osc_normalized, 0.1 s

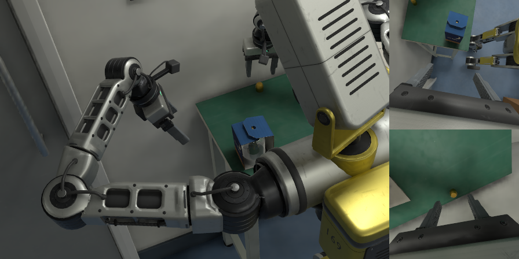R 587 -110 93, 16 3 -99, 27 96 7, 62. L 371 223 224, -4 -42 -91, -100 9 0, 96. Base. Camera -425 404 1024, 68 -19 -71, -38 -92 -12

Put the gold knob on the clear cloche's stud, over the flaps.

[0.008, -0.003, -0.003, -0.005, -0.011, 0.014, -0.13, 0.000, 0.000, 0.000, 0.000, 0.000, 0.000, -0.76, 0.000, 0.000, 0.000]
